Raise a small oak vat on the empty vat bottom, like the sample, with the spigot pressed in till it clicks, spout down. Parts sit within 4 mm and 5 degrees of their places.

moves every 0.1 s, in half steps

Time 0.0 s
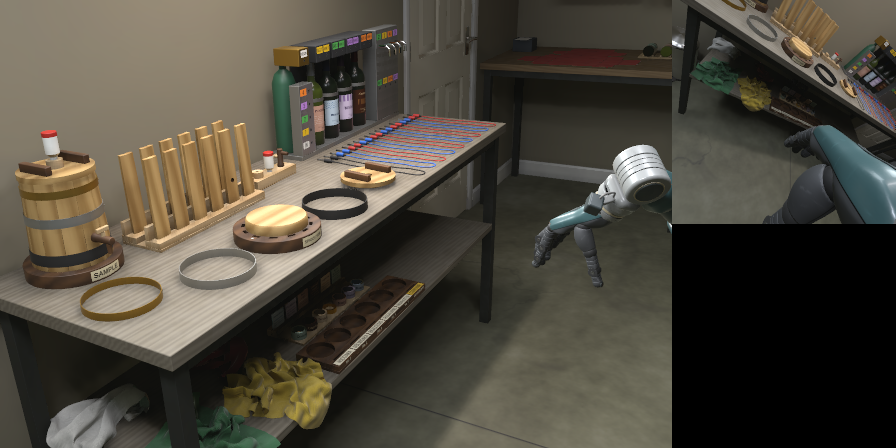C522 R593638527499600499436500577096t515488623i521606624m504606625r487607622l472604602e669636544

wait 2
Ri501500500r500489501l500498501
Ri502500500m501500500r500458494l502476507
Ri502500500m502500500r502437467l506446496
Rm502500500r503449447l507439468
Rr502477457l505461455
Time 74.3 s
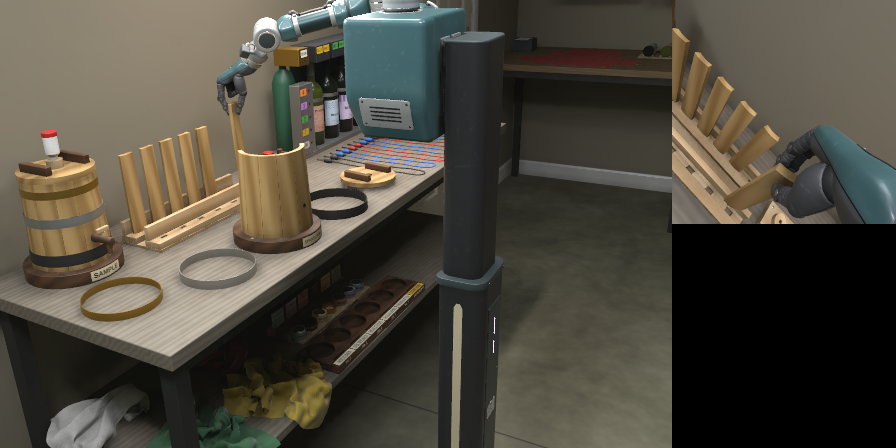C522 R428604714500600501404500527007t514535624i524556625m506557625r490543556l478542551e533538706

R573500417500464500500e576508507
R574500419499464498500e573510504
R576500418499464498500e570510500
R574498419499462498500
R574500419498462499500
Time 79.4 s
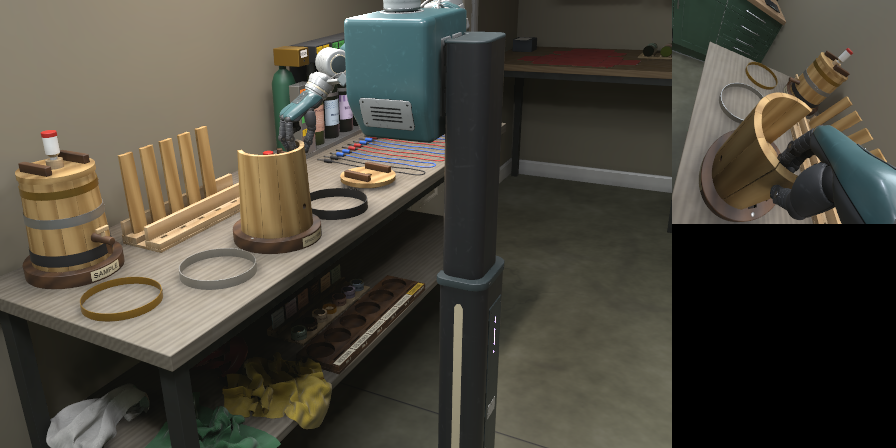C522 R472616663499600498410498456011t514532624i524558626m506559625r490543556l478542551e567547706

R492444502500504500500t500492500i500510500m500509500r500500503l501498502
R481434513500508500500t501492500i500510500m500509500r500499504l501498503
R455456533500518500500r500498507l501498506e474478505
R429486552500530500500t501498500
R417500561500534500500r500500504l500499503
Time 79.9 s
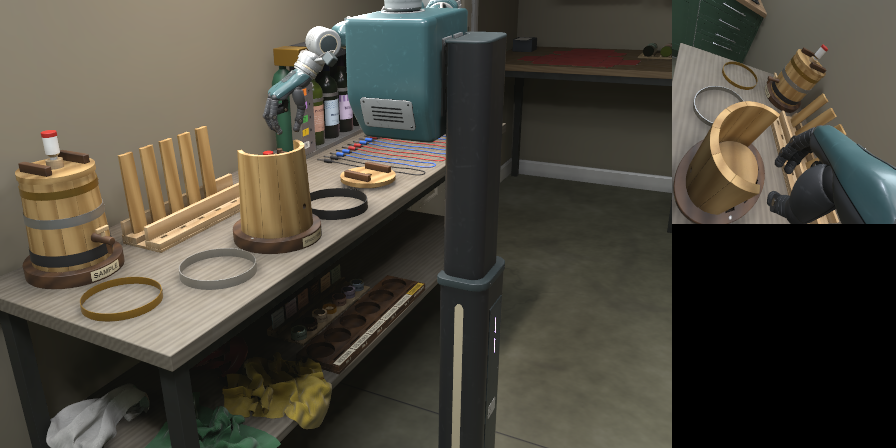C522 R463605670499600498405498469029t515524624i524569626m506569625r490541562l479539556e561543706

R417502561500534500500r500500502l500500502
R421500560502534499500r500500502
R421502560502534499500l501500502e433486503
R421502560501534502500r500500502e432484499
R419502561501534502500
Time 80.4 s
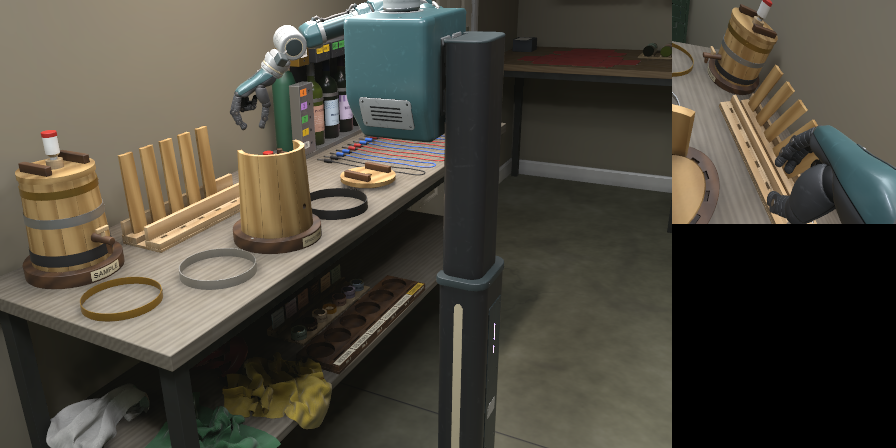C522 R440607688499600498400499500030t515524624i524569626m506569625r490541565l479539559e543539708

R419500563502534499500
R419500563502536499500
R419502563502536501500
R419502561502534501500e416504481
R421502560502534499500e410504474
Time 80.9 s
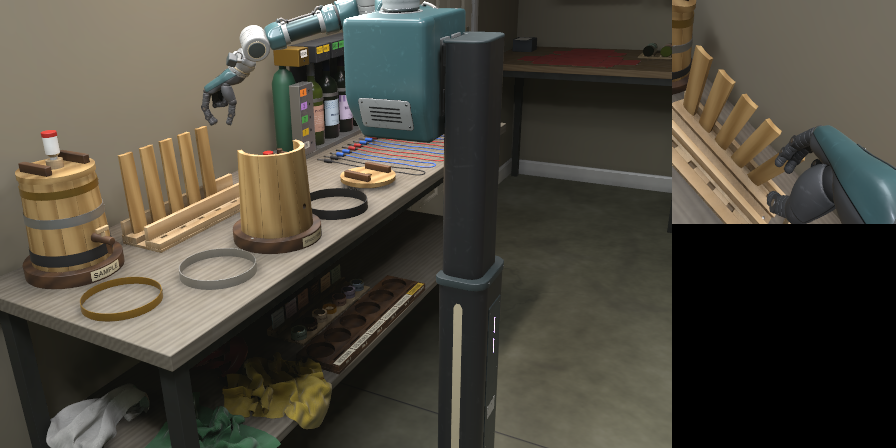C522 R417607705499600499405500532030t515524624i524569626m506569625r490541566l479539560e521539704

R424502557502534499500e413508469
R438502547502526501500e428514471
R457500532502518501500e448514476
R481500515502510501500e470512487
R497498503e488504495
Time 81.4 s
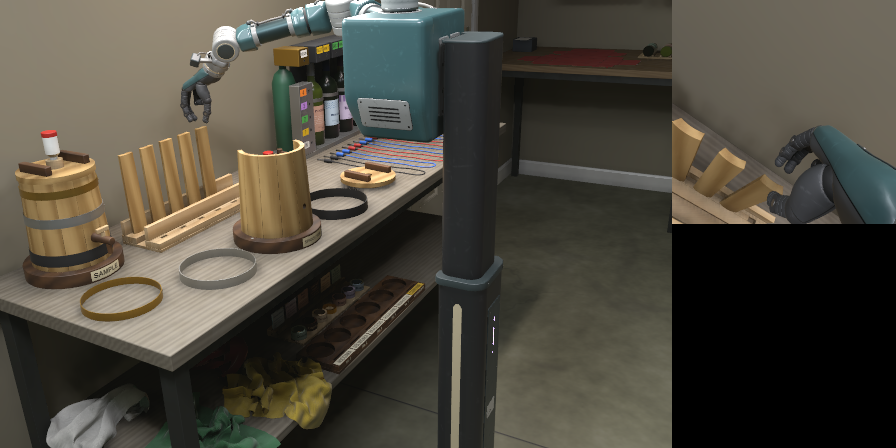C522 R402608716500600500414500551030t515524624i524569626m506569625r490541566l479539560e505541698

hold
R501498496500500500500
hold
hold
R501514498
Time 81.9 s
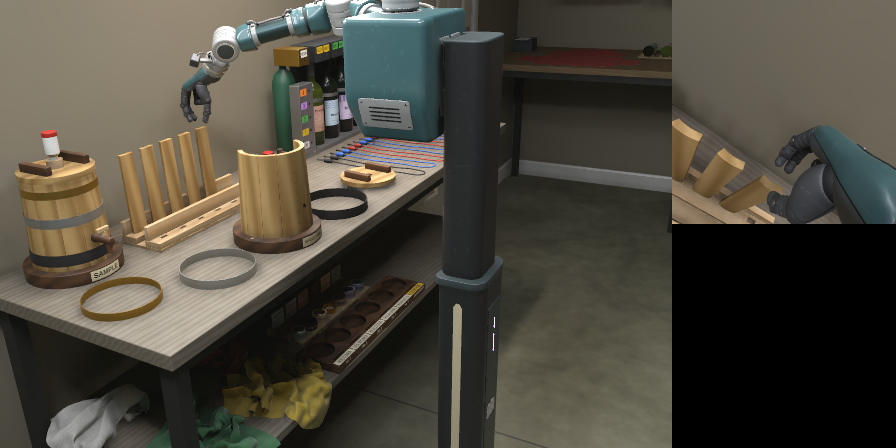C522 R402608717500600500414500551030t515524624i524569626m506569625r490541566l479539560e505541697

R502530499t500503500i500497500m500497500
R500540500t500505500i500494500m500495500
R499542498t500505500m500495500
R501538496t500504500i500494500m500495500
R503530495t500504500i500494500m500495500
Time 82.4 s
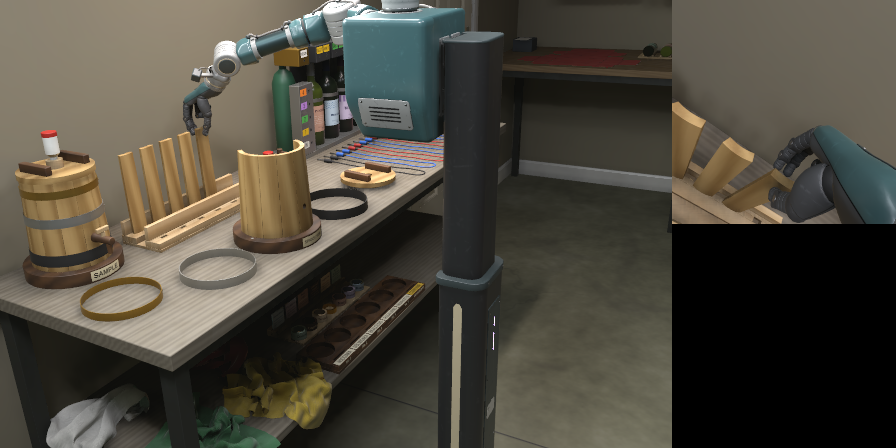C522 R402618717500600500414500551019t515529624i524563626m506563625r490541566l479539560e503546697

R501516496t500504500i500494500m500495500
Rt500504500i500494500m500495500
Rt500504500i500494500m500495500
Rt500499500i500498500m500495500
Rm500495500
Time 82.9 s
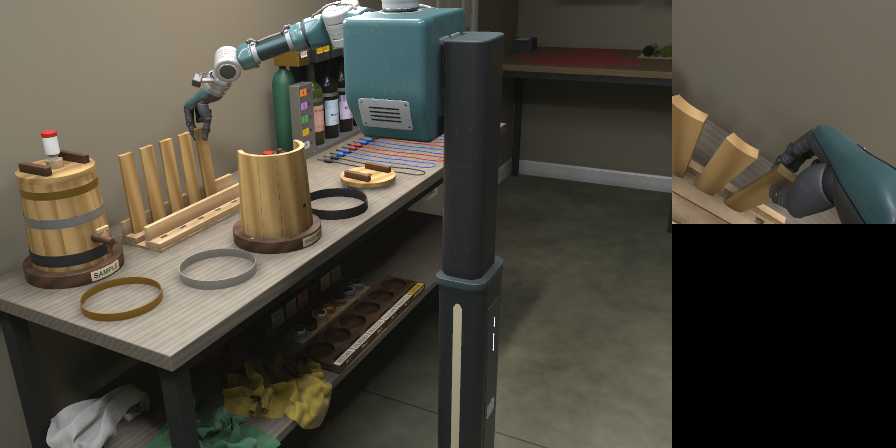C522 R402620717499600500414499551009t515532625i524556626m506556626r490541566l479539560e503548697

Rt500506499i499496499m500499499
Rt501513497i499493498m500498498r500500498l500501498
Rt501518495i498491497m500496497r500500497l500500497
Ri498490496m500494496l501500497
Rr500500497l501501497
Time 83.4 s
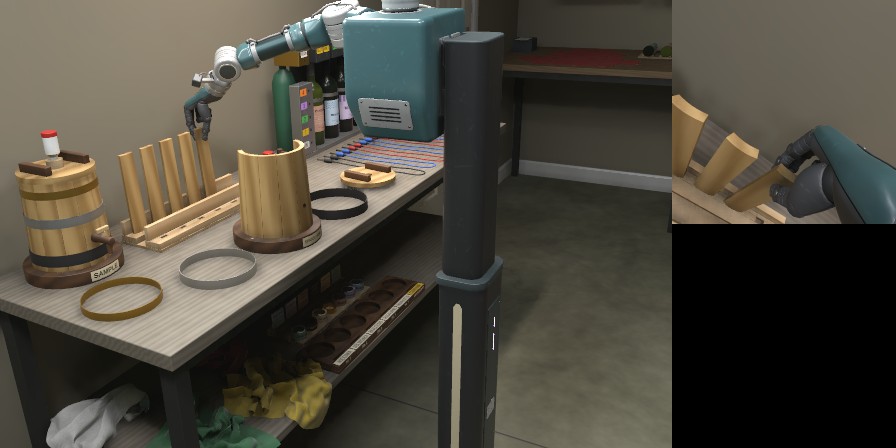C522 R402620717499600500414500551007t515533625i524555626m506555625r490541563l479539557e503548697

R503498495m499494497r500500497l501501497
hold
Rr500500497l500500498
hold
Rt502516495r500501497l500500498
hold
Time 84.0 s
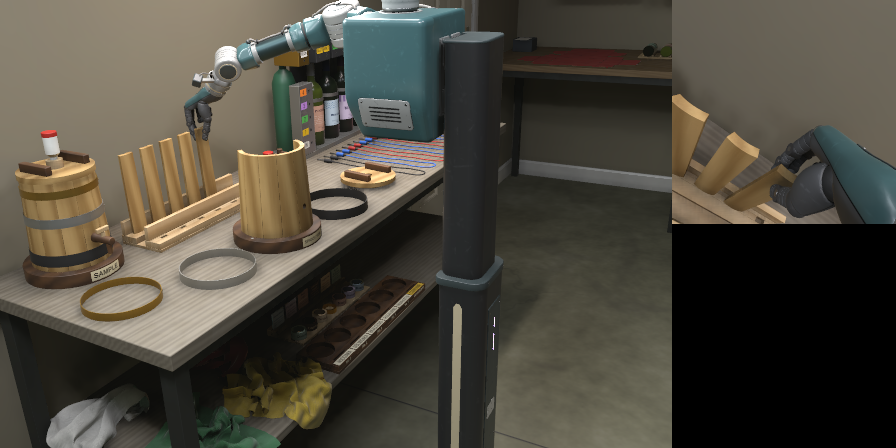C522 R402620717499600500414500552007t515533625i524555626m506555625r490541559l479540553e503548697

R501488498
R501472498m500495498r500501498l500501499
R503450495e504476501
R506430492500498500500e509464502
R524430479500484500500
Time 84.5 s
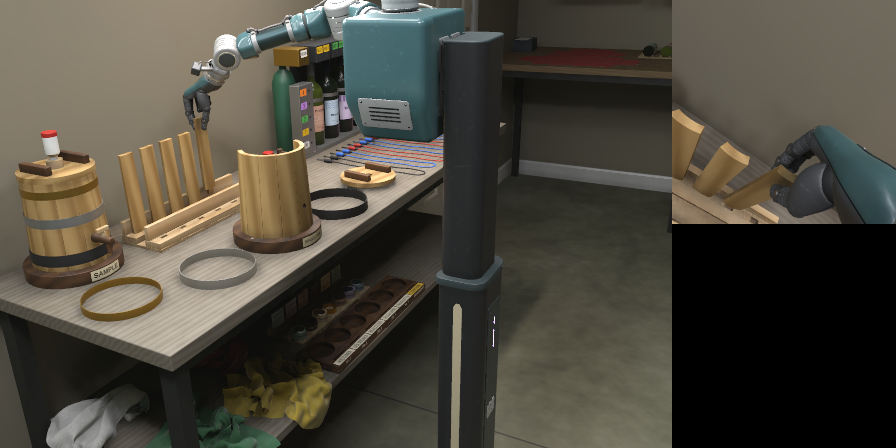C522 R402611717499600500414499551007t515533625i524554626m506556625r490542556l478541551e505542697

R553454457502464499500
R576478443502450499500
R587490436499442498500
R587496432499438498500e583508524
R585500430499438498500
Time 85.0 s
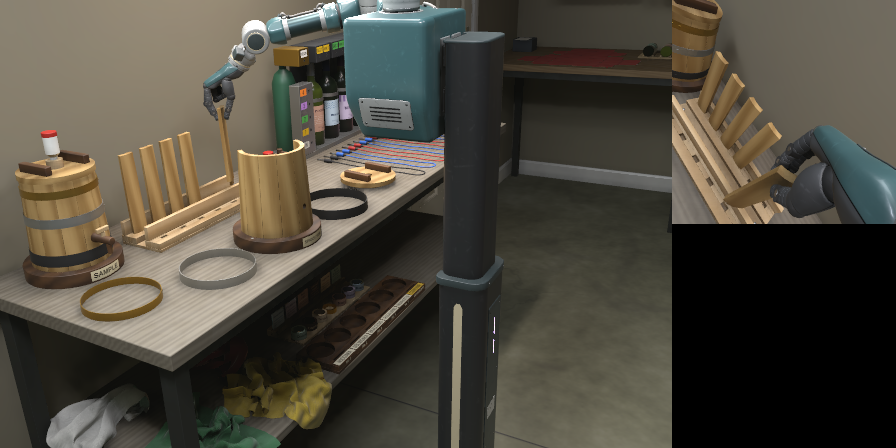C522 R422604703500600501400500508007t515533625i524554626m506556625r490542556l478541551e527540706

R585500430500438500500
R587500430500438500500
R587500432499436498500
R587500432499436498500t504516494r500501499l500501500e554516502
R585500430499436498500e548510500
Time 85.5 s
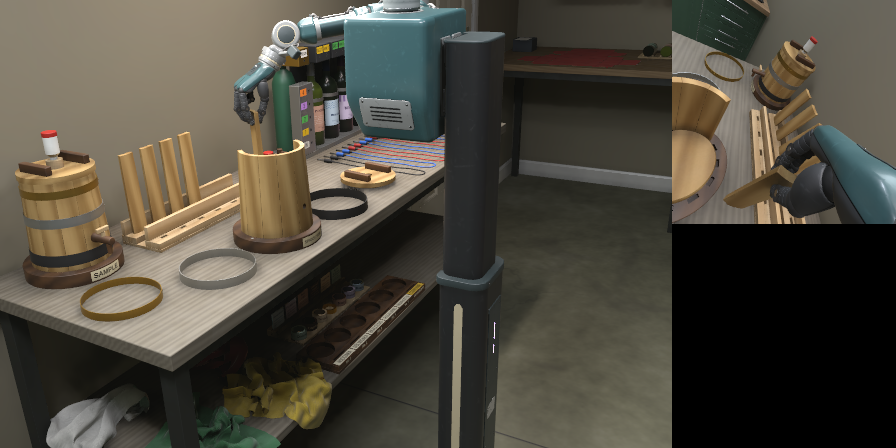C522 R445604686499600501412500452007t515533625i524554626m506556625r490542556l478541551e546545708

R585500430499434498500e543510499
R580506436499438498500e531514498
R570512442499446498500e522514498
R550524456499462498500e512514499
R525536477498482499500e504510499
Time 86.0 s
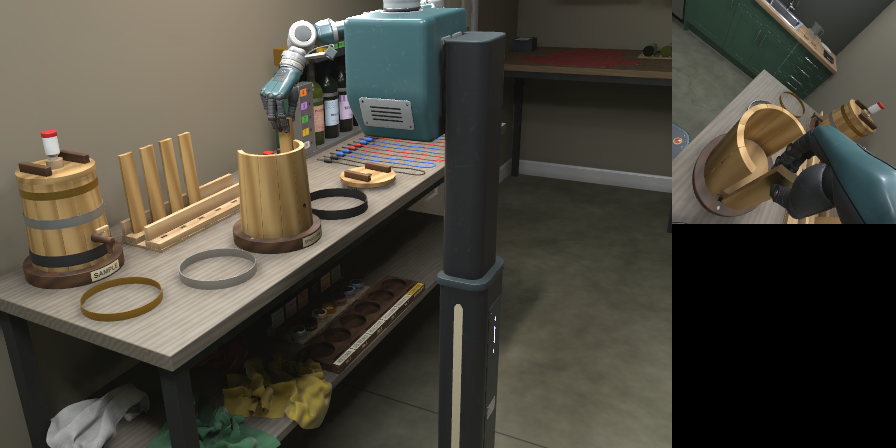C522 R465606671499600501447500415007t515533624i524554626m506556625r490543556l478542551e554548708

R506532490
R499516496499500498500
hold
hold
hold
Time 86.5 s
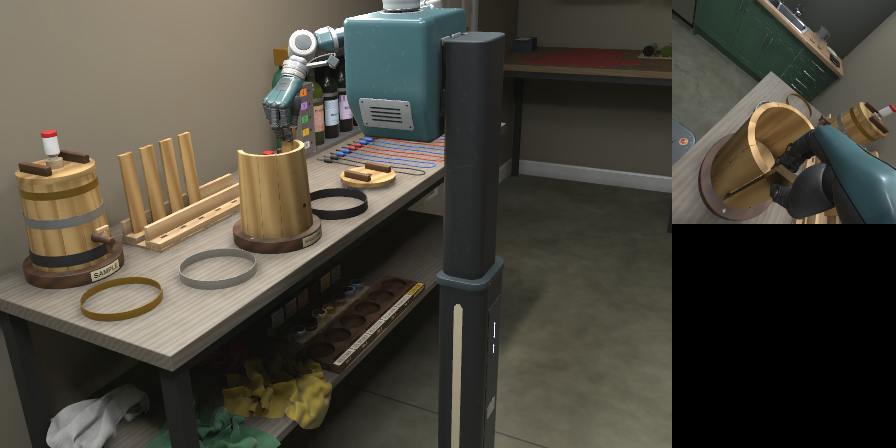C522 R465610670500600500449500414007t515533624i524554626m506556625r490543556l478542551e553548708

R508502498497508503500
R510504499491514506500
R508508500493510504500
R503512497
R498516494
